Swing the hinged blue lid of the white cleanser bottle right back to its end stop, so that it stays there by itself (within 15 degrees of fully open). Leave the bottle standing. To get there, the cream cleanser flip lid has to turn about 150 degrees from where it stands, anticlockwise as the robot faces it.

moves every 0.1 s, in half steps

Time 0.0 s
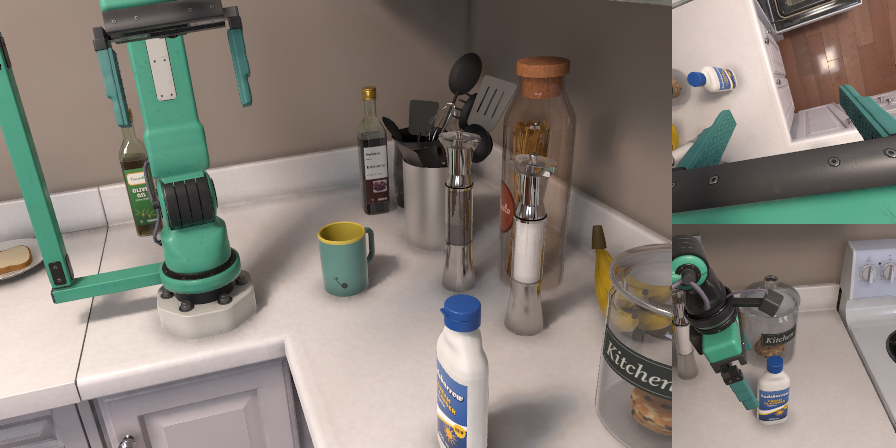C524 R464530399511594467402505480110

hold
R507504501497498499500
R518510500494496496500
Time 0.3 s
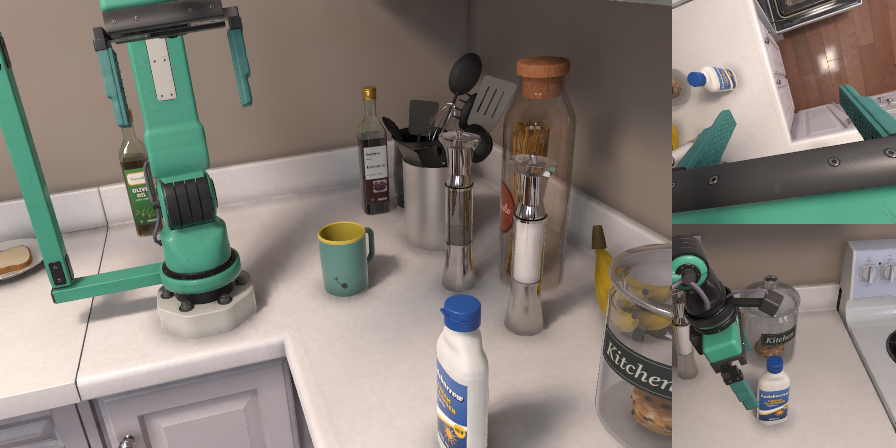C524 R464530399511594467402505480110

R542524499487492493500
R569540499480488488500
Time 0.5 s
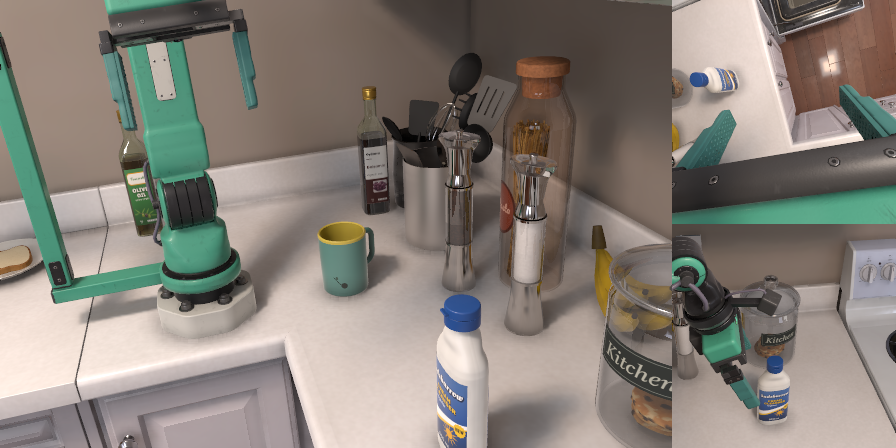C524 R466531399513593465403505478110

R594556500473484482500
R610564501469482478500
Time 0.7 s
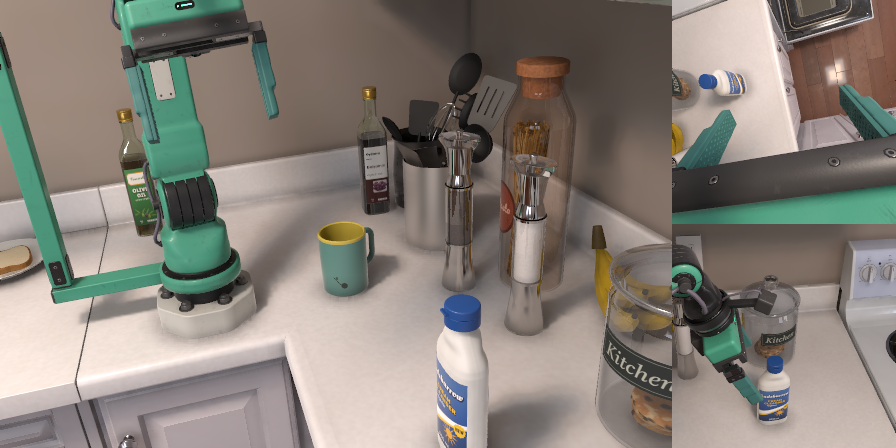C524 R472535398518590460404508474110

R619568501467482474500
R622570502469482473500
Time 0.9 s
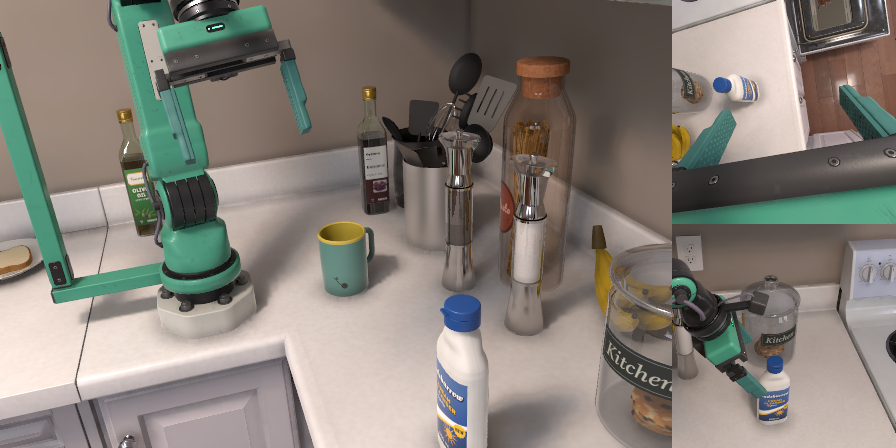C524 R481540398525585454406511469110

R622570502472482471500
R622572502474482471500
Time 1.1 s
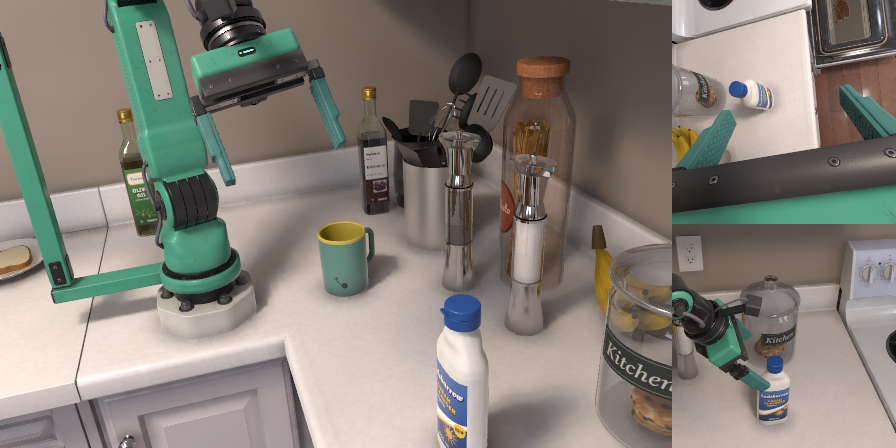C524 R490545398534579449408515463110

R621574500476484470500
R618576499476486470500
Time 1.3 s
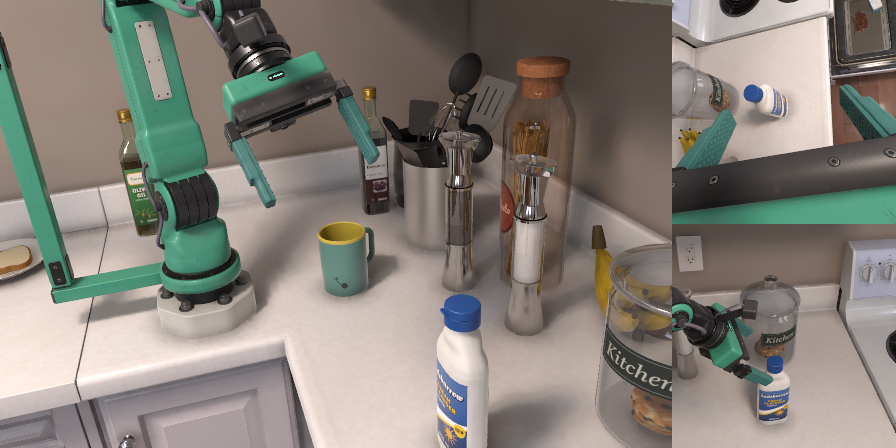C524 R499551398541573445411519458110

R616578495478486469500
R614582494480488470500
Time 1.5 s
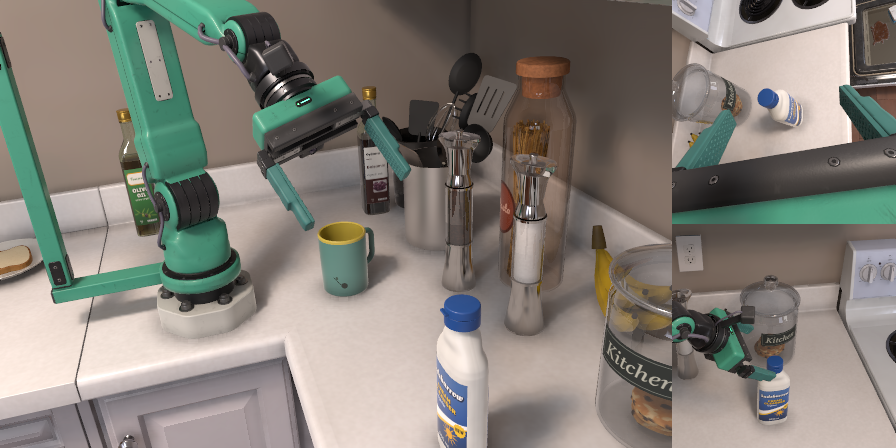C524 R507557397549566443414524454110

R606586489484490472500
R598588486486492476500
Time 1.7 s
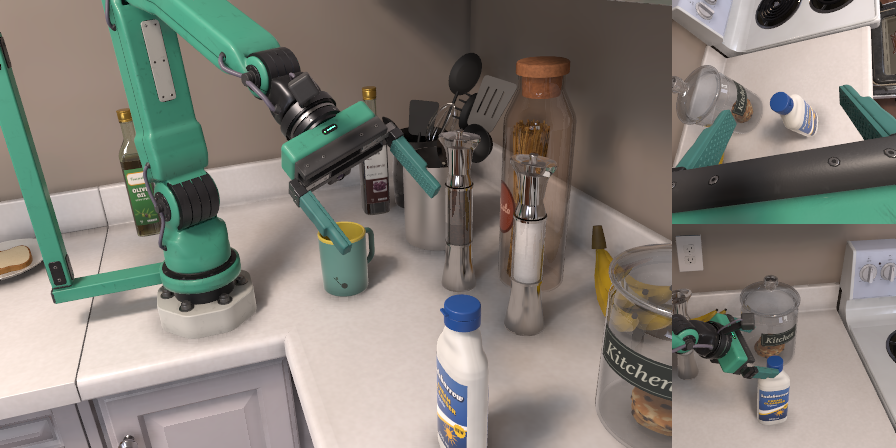C524 R516563396556559441418528450110

R580580485491494482500
R557564485494496487500
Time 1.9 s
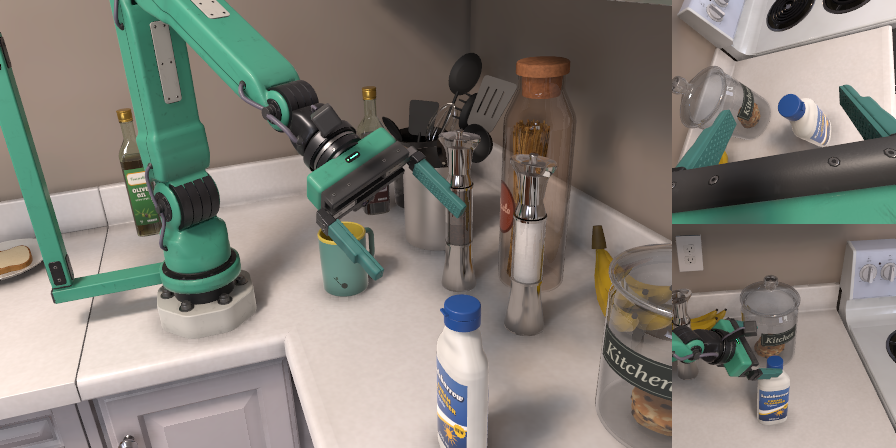C524 R521568395559555441420530448110

R535544489
hold
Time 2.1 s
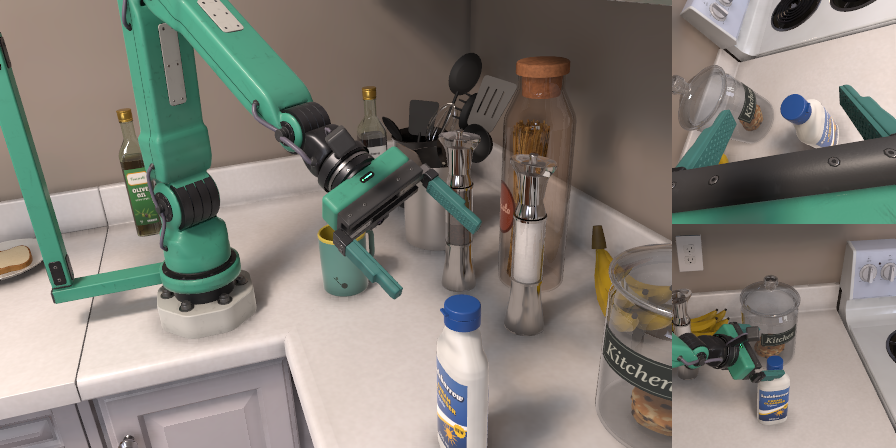C524 R526574394562552441422532447110

R507510496
hold
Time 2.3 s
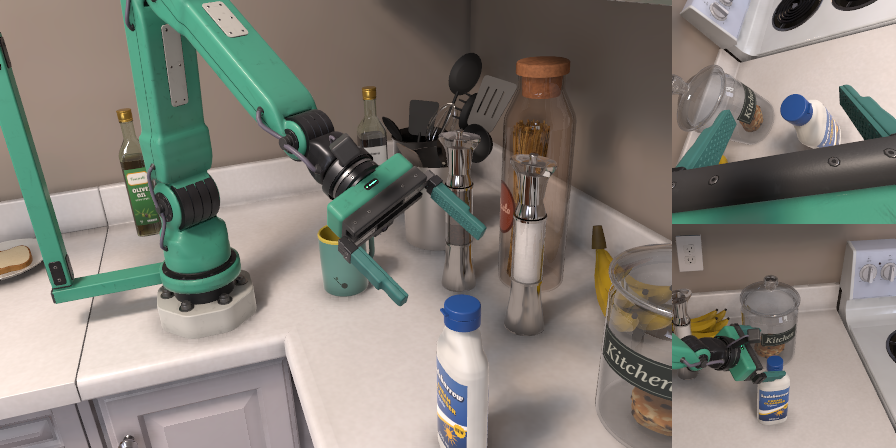C524 R527575394562551440422532446110

hold
hold
R506508495504500504460
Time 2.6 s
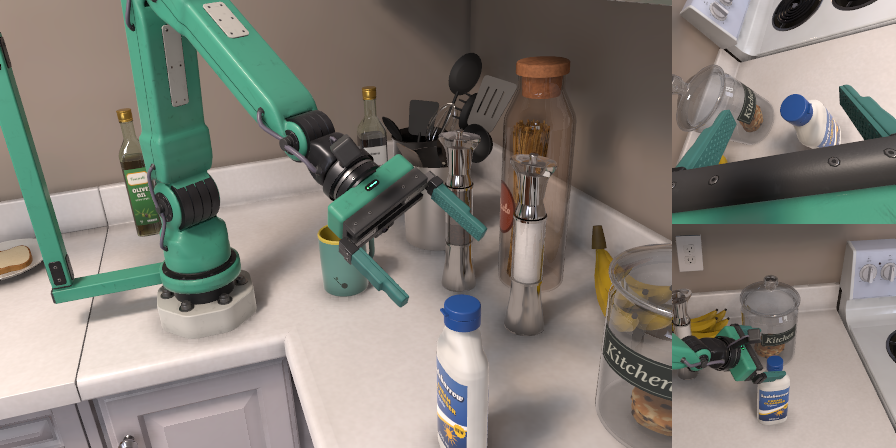C524 R527575394562551441422532446110

R510520488511502508460
R519538479519502515460
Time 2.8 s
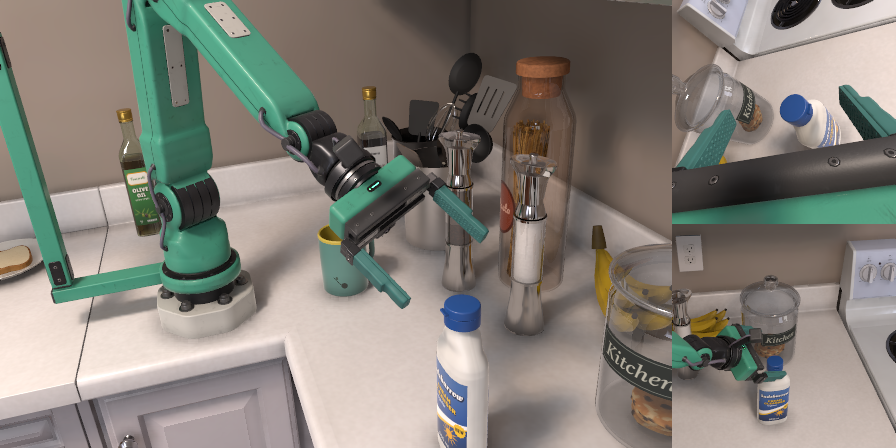C524 R528576393561553441421532447100

R523552475522504518464
R524554477522504516500
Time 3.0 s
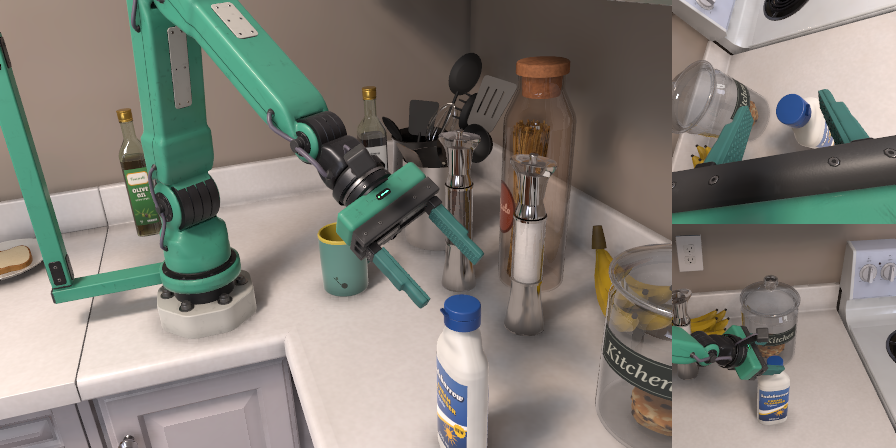C524 R529578392559557443420532449070

R518548482
R511532490
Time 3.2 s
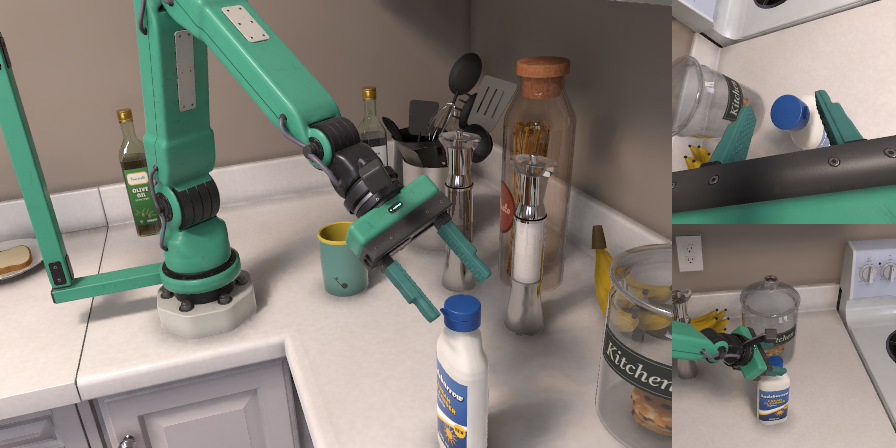C524 R531584390555564447418531452064

R504518496504500503500
hold
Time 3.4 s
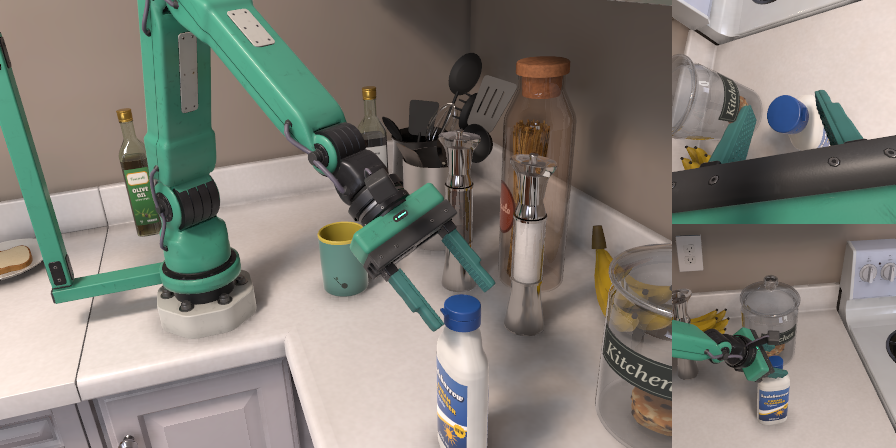C524 R531586389555565447418531453064

hold
hold
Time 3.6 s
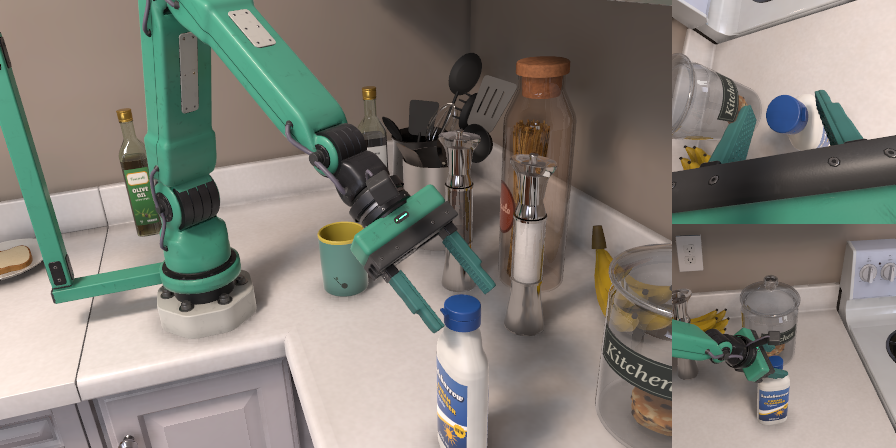C524 R531586389555565448417531453064

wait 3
R500500500500500500470
hold
hold
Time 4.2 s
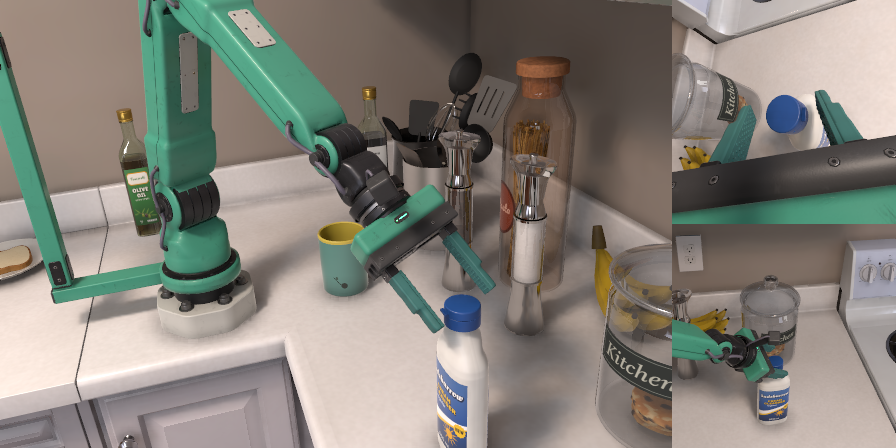C524 R531586389555565448417531453064

hold
hold
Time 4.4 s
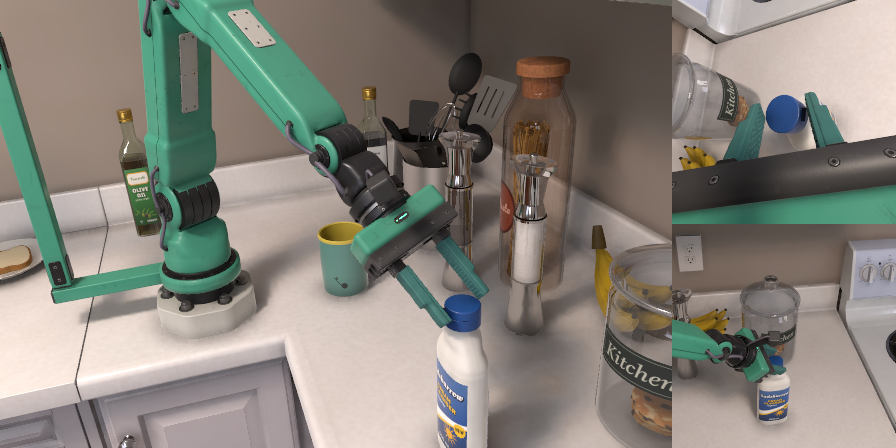C524 R531586389554565448417531453044

hold
R500502500499498503500
R500504500498496505500
R502504499496490513500
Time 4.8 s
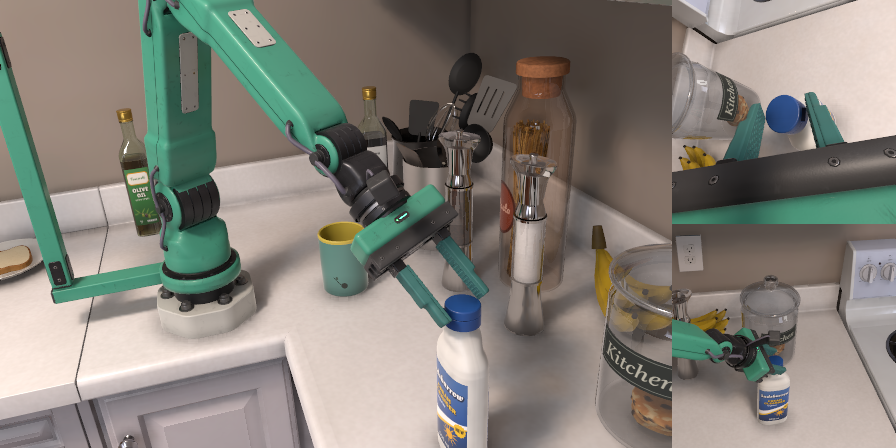C524 R532586389554566448418530452044

R503502501493482521500
R502500499490474530500
